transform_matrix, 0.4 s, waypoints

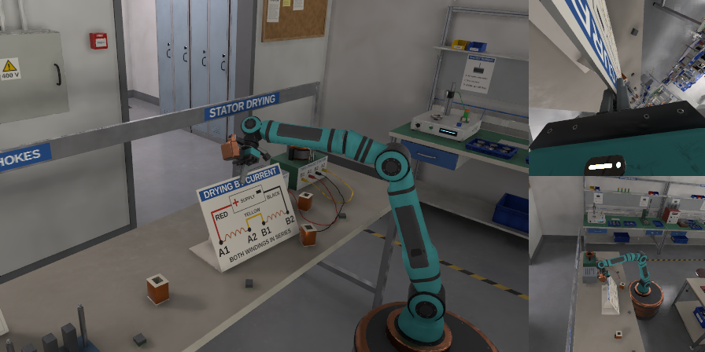R 605 544 250, -47 54 -69, -86 -12 49, 3. Base. Camera -643 1427 949, 72 -57 -40, -60 -80 6
matrix: -0.180 -0.863 -0.472 0.605 -0.829 -0.124 0.545 0.544 -0.529 0.489 -0.694 0.250; gripper: 0.003
base: 0.000 0.000 0.000

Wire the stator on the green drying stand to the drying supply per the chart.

matrix: -0.185 -0.858 -0.478 0.604 -0.831 -0.123 0.543 0.542 -0.525 0.498 -0.690 0.251; gripper: 0.000
